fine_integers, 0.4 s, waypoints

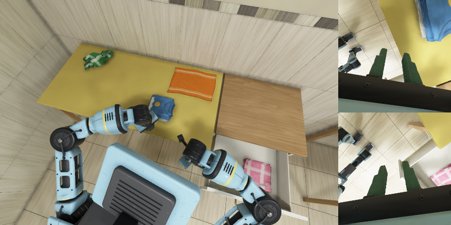R 444 -156 1011, 0 -1 -100, 88 -48 0, 31. L 555 89 1007, 12 0 -99, 81 -58 10, 31. Base. Camera 312 -98 1787, 41 12 -90, 28 -96 -1
44374,-15563,101099,26955,16003,-34,3052,55485,8907,100709,27345,14194,1685,3067,0,0,0

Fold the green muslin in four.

44377,-15605,101092,26959,16005,-30,3052,55487,8866,100712,27350,14196,1688,3067,-108,1105,1
